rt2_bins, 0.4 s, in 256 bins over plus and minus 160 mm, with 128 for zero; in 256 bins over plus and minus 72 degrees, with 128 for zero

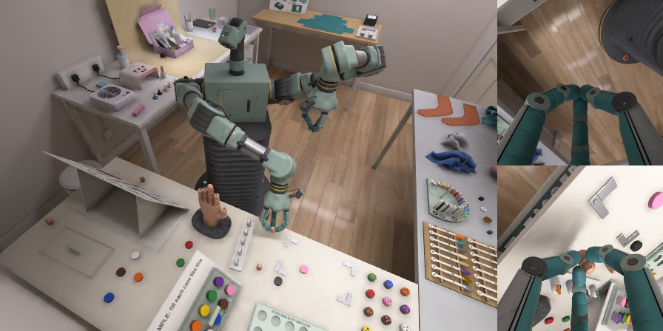R 606 104 61, 38 -6 -92, 90 -19 38, 12, tips 0 -8 146, 15 8 146, -15 7 146. L 375 251 321, -1 0 -100, -46 -89 0, 0, tips 0 7 147, 6 -4 147, -7 -4 146. Base. Camera 1028 -65 844, -67 10 -73, 9 99 6

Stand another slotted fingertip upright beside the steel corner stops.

0 129 128 123 127 125 132 255 128 128 128 128 128 128 128 128 128 128 128 128 128 128 128 254 128 128 128 128 128 128 128 128 128 128 128 128
